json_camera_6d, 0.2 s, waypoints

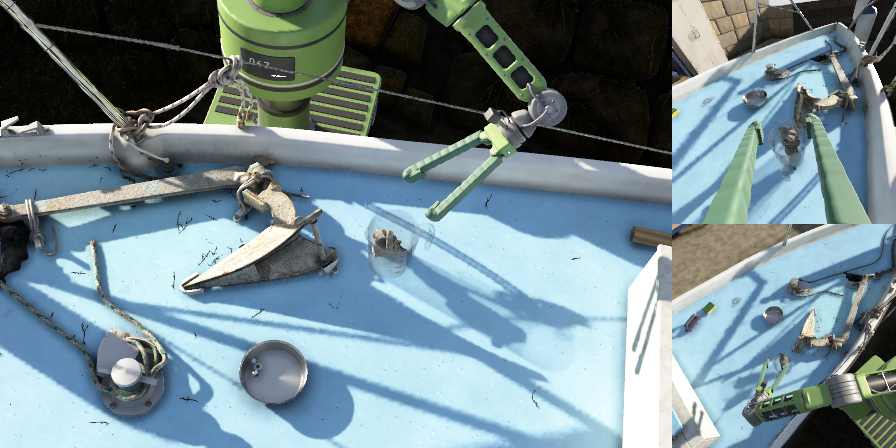R 191 -66 1804, -78 56 26, -40 -78 48, 87. Camera 1747, 5 -53 -85
{"arm": {"position": [0.191, -0.066, 1.804], "rotation": [-0.473, -0.267, -0.840, -0.401, -0.783, 0.475], "gripper": 0.087}}

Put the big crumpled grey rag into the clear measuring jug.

{"arm": {"position": [0.202, -0.080, 1.788], "rotation": [-0.533, -0.221, -0.817, -0.396, -0.788, 0.472], "gripper": 0.100}}
